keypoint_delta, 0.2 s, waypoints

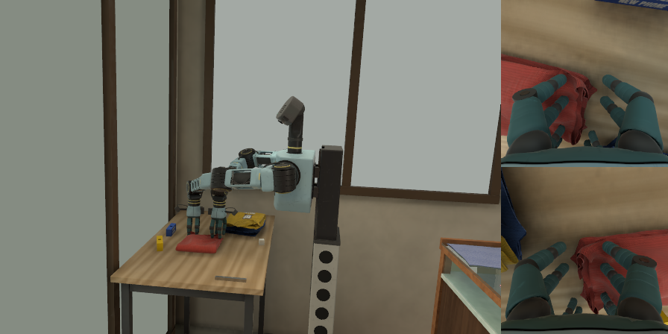R -132 623 1787, -1 100 -5, -20 -5 -98, 49, tips 18 -33 131, 19 33 131, -19 33 131, -19 -33 131. L -252 623 1798, 0 100 -5, -7 5 100, 49, tips 18 33 131, 19 -33 131, -19 -33 131, -19 33 131. Base. Camera 1450, 1 16 99, 100 -4 0

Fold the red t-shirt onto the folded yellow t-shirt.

R500514500500500505500500495t500500500i500499500m500500500r500501500 L500514500500500496500500504t500500500i500500500m500500500r500499500 B500500500
